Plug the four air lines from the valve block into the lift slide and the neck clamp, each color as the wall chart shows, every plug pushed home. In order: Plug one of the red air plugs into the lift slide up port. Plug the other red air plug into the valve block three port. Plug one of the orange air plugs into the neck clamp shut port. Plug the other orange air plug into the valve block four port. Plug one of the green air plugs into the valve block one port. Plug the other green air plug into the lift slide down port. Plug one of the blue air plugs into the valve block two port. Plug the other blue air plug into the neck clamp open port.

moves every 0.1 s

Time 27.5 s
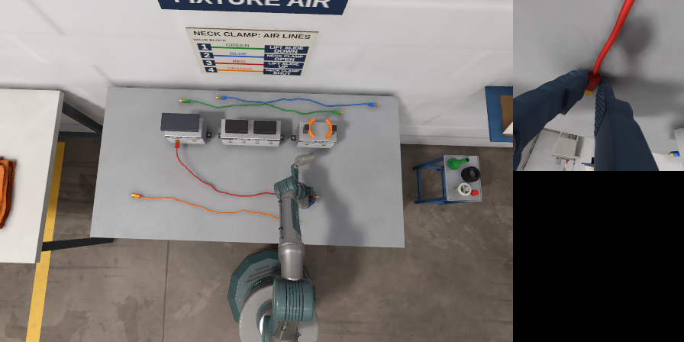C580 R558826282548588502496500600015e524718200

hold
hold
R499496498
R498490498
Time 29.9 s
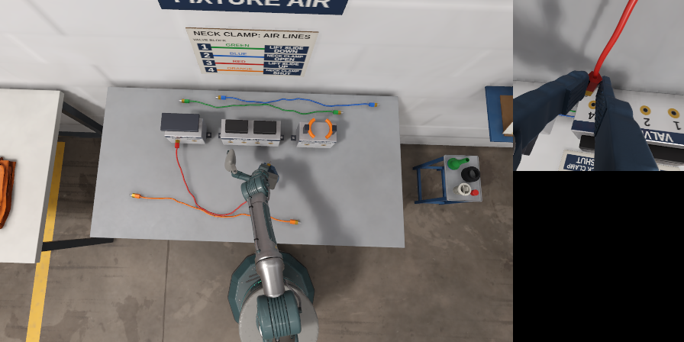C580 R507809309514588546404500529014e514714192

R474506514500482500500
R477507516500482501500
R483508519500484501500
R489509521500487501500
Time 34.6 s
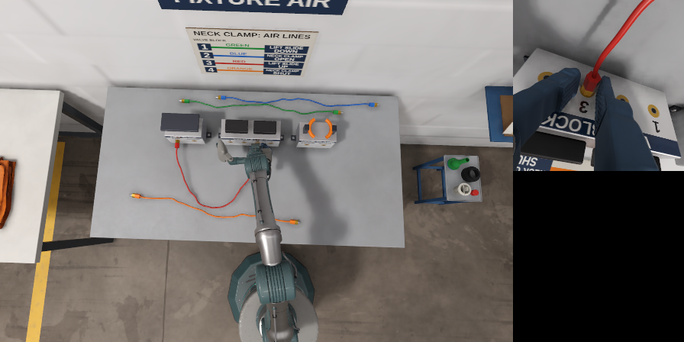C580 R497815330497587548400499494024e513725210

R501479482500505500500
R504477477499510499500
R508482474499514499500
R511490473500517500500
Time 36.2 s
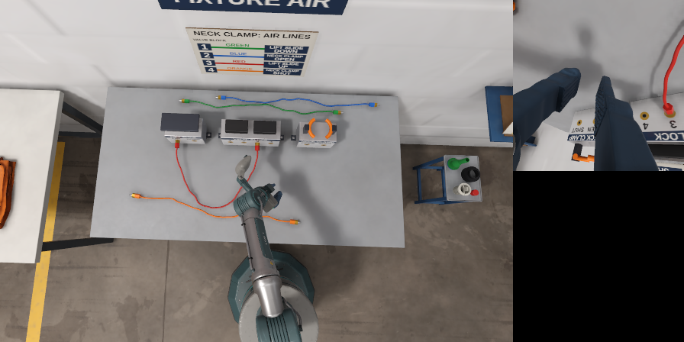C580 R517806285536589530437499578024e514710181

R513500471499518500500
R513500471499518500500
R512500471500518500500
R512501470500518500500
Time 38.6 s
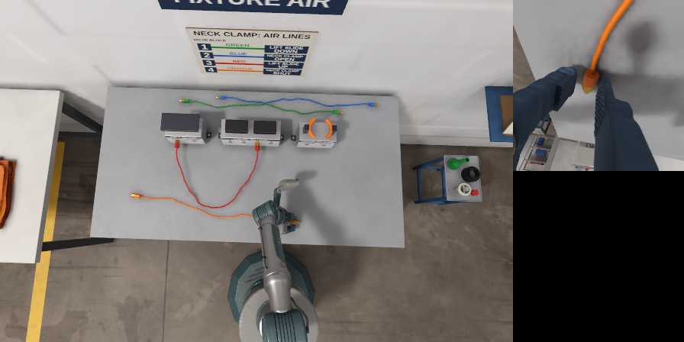C580 R538824256545589496509500600028e518710183

R503505499500500500500
R501502499
hold
hold
hold
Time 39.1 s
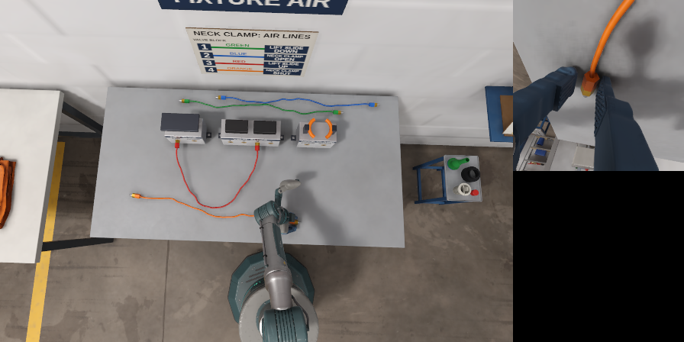C580 R539826256545589496509500600028e518711184

hold
R500499499500500500472
hold
hold
hold
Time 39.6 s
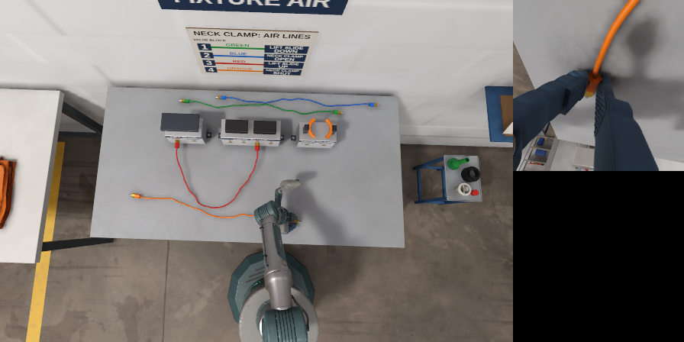C580 R539826256545589496509500600015e518711184

hold
hold
R499495499
R498489499
R497481501500497500500
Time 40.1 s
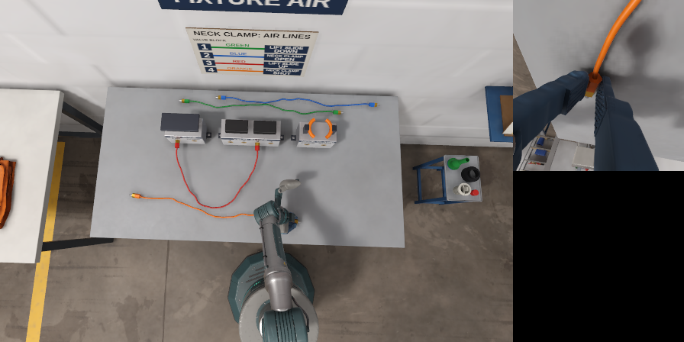C580 R538824256545589496509500600014e518710182

R498474505500492500500
R500472510500487500500
R504476514500484500500
R509482518500483500500
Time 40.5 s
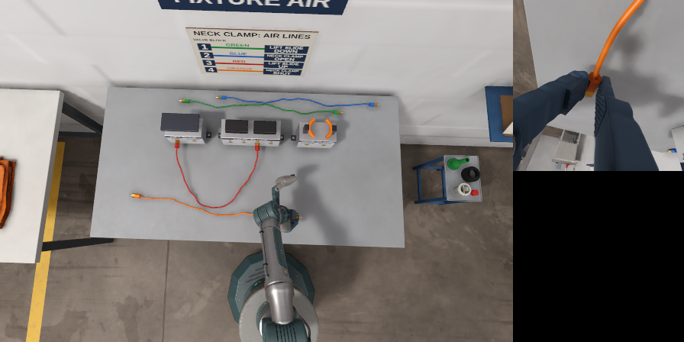C580 R538814261545589504491500600014e519709176

R512486520501482500500
R513488521501482500500
R513490521501482500500
R514493522500482500500
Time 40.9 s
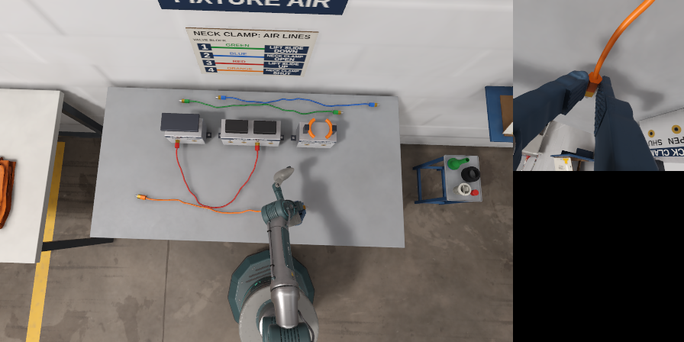C580 R544809270542589516465500594014e521708175

R513495523500482500500
R513496523501482500500
R514496522501482500500
R513498522501482500500
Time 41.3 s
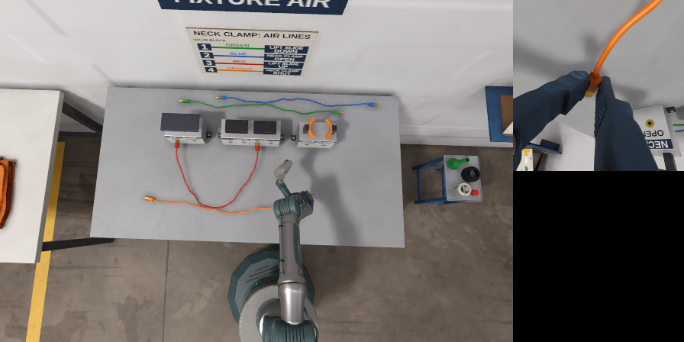C580 R550808281536589526441500581014e523709178

R513499523501482500500
R512499523501482500500
R512499522500482500500
R513499522500481500500
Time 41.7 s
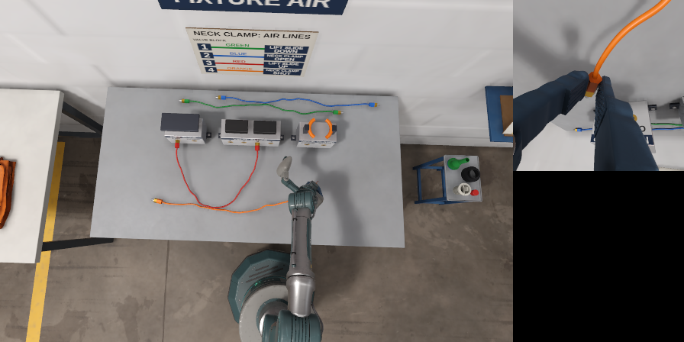C580 R555808291528589535421500562014e526710182

R513500522501481500500
R513501521501482500500
R512501521501482500500
R512503521500482500500
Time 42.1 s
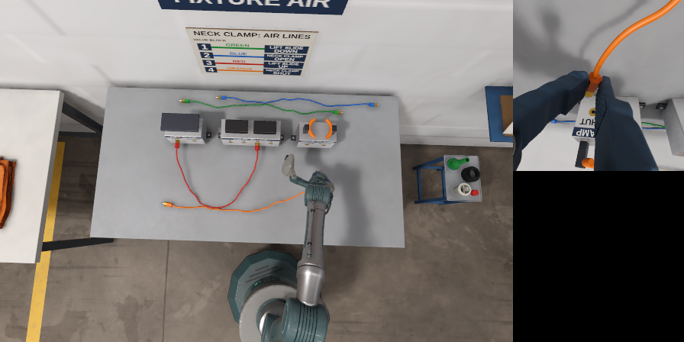C580 R561809301517589542407500538014e531713189

R512505521500482500500
R510506521501482500500
R508506521501482500500
R506506521500484500500
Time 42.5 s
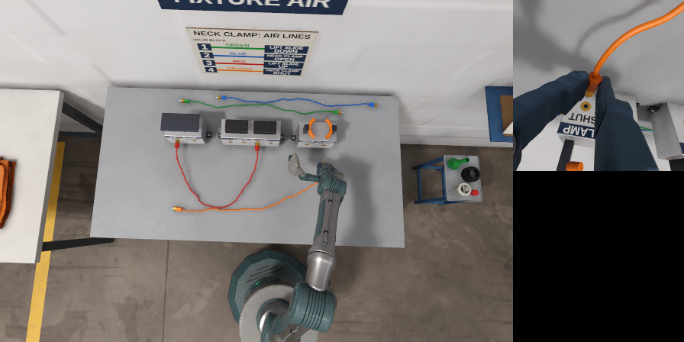C580 R566812311505589545401500512014e537718197

R503507522500488500500
R501507520501493500500
R500505514501497499500
R500501507
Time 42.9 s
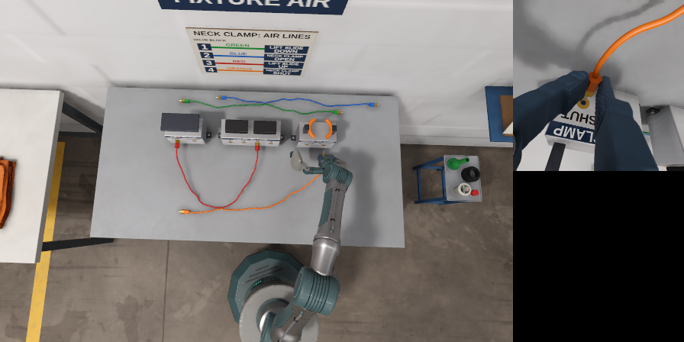C580 R567816319499589545400500499014e540723205

hold
hold
R500499499
hold
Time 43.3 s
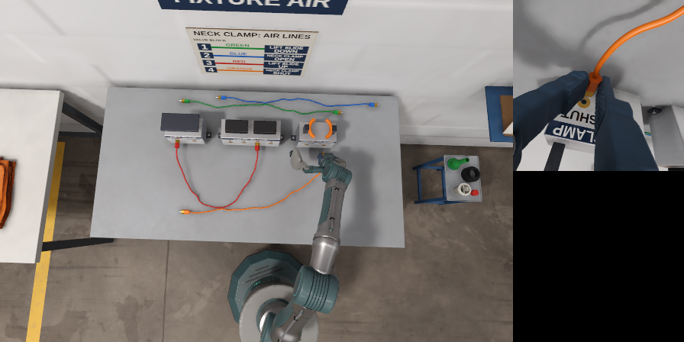C580 R567816320500589545400500499014e540724206

R500499501
R500498504500499500500
R500499507
R500499508
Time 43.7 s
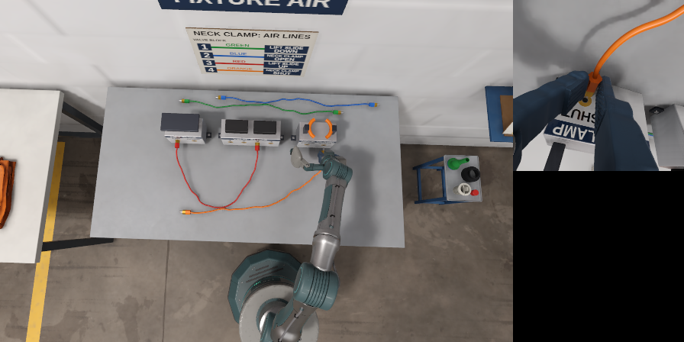C580 R567816322499589545400500499014e540725208

R500498508501500500500
R500498507
R500498506
R500498506
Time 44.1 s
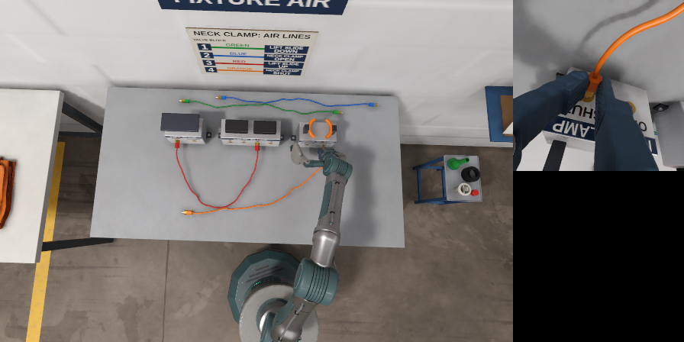C580 R567816326499589545400500498014e541727210

R500498508
R500498511
R500498511
R500499512
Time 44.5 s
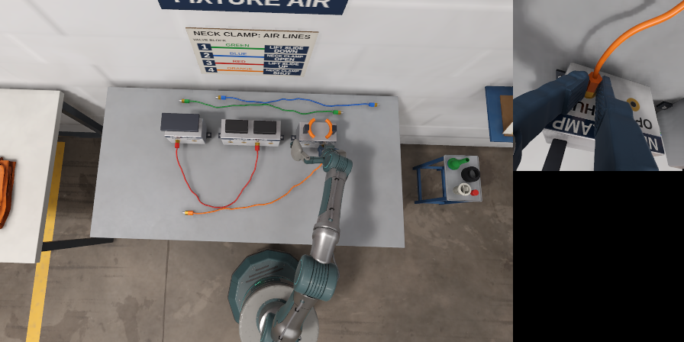C580 R567816328499590544400500499014e541729213

R500498509
hold
R500498507
R500498503
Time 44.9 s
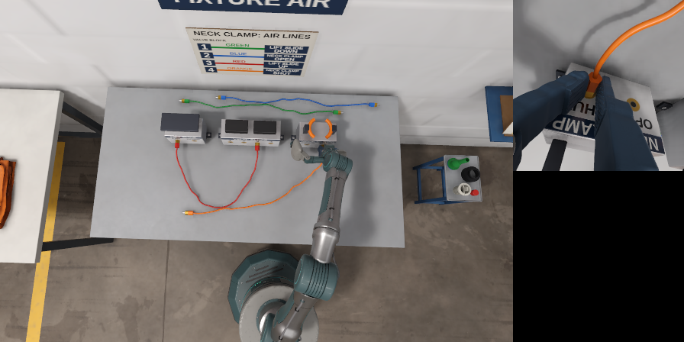C580 R567816328499590544400500499014e541730214

R500498500
R500498498
hold
R499498498
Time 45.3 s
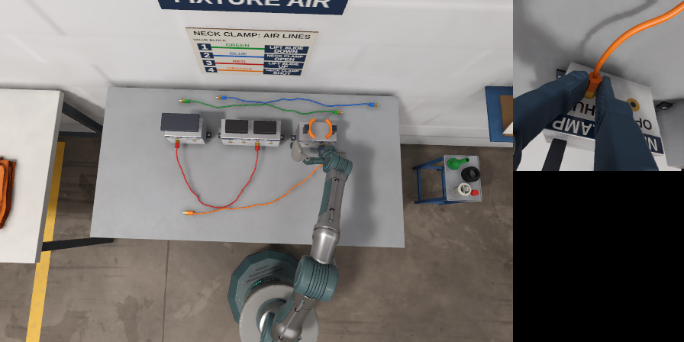C580 R567816328499589545400500498014e541728212

hold
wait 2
R500498498500500500510
hold
hold
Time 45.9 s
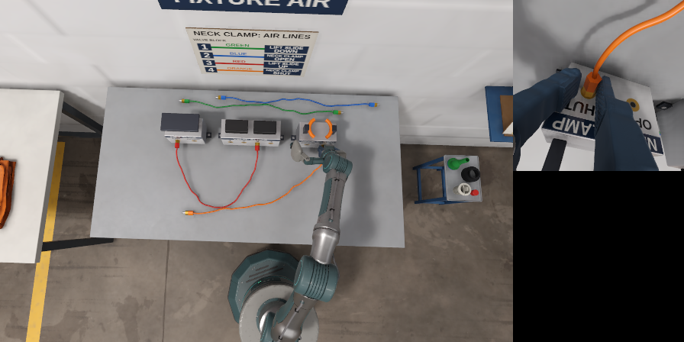C580 R567816328499589545400500498024e541728212

hold
R500497498
R499493495
R496486491
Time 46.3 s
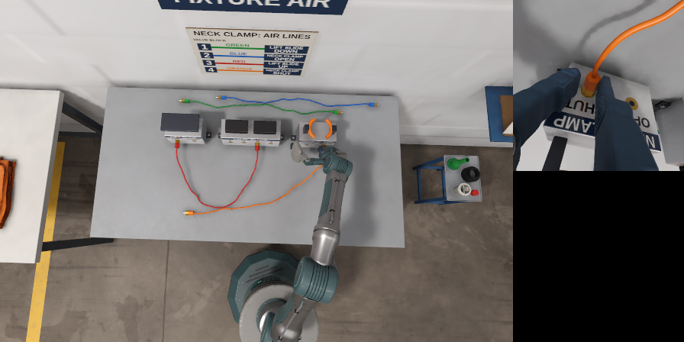C580 R567814327499589545400500498024e541728211

R488479484500496500500
R477476477500492500500
R464481473501488500500
R454490473501484500500
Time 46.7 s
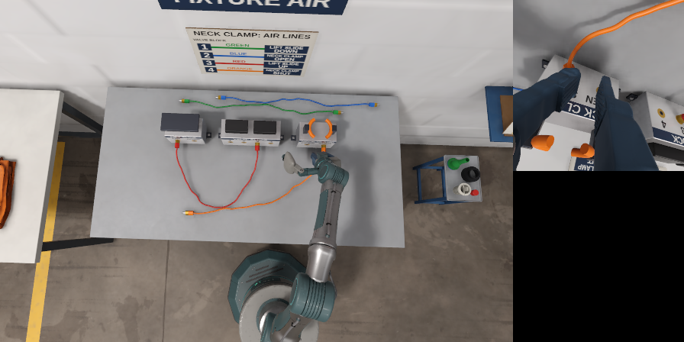C580 R555806317493589546401500485024e537720202

R450497474500483499500
R450499474500483500500
R448499474500482500500
R448499474500482500500
